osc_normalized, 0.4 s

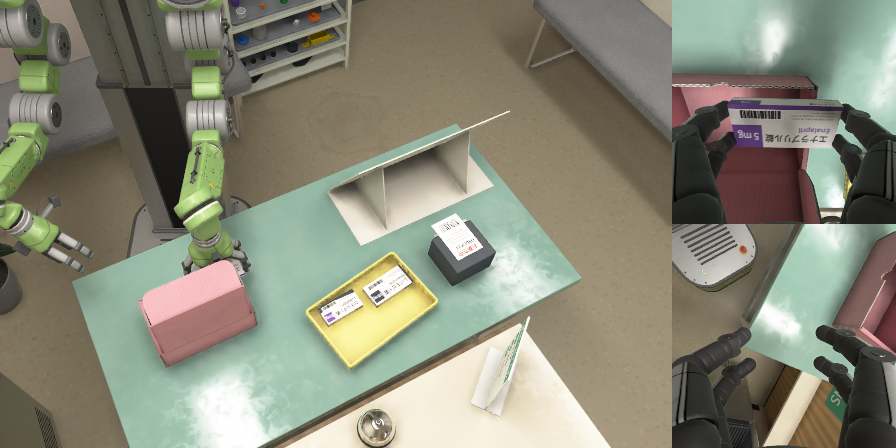R 450 -101 977, 1 41 -91, 49 80 36, 64, tips 18 -40 147, 18 40 147, -18 41 147, -18 -40 146. L 481 229 962, 3 2 -100, -45 89 1, 103, tips 18 61 147, 18 -59 147, -18 -59 147, -18 61 147. Base. Camera 1167 457 2266, -53 3 -85, 1 100 3

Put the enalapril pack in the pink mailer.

[0.001, -0.005, -0.001, 0.000, 0.000, 0.000, -0.02, 0.000, 0.000, 0.000, 0.000, 0.000, 0.000, 0.000, 0.000, 0.000, 0.000, 0.000, 0.000, 0.331, -0.257, -0.146, 0.065, -0.140, 0.001, -0.41, 0.000, 0.000, 0.000, 0.000, 0.000, 0.000, 0.000, 0.000, 0.000, 0.000, 0.000, 0.000, 0.000, 0.000, 0.000]
